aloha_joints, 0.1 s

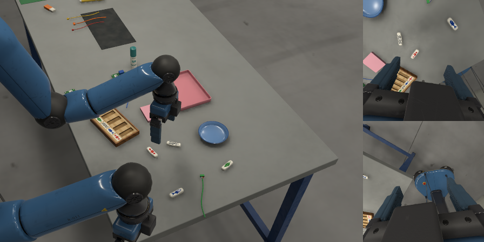R joints -34 33 79 0 -112 34, 525 82 221, 0 0 -100, 0 -100 0, 94. L joints 36 14 101 0 -115 -36, 425 465 180, 0 0 -100, 0 -100 0, 94. Torso joints 830. Base. Camera 748 -321 1091, -22 66 -72, 92 38 6
[0.625, 0.242, 1.768, 0.001, -2.009, -0.623, 1.00, -0.589, 0.572, 1.381, 0.000, -1.954, 0.589, 1.00, 0.830, 0.000, 0.000, 0.000]

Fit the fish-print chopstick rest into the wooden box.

[0.595, 0.241, 1.743, 0.001, -1.982, -0.506, 0.57, -0.586, 0.573, 1.378, 0.001, -1.952, 0.587, 1.00, 0.830, 0.000, 0.000, 0.000]
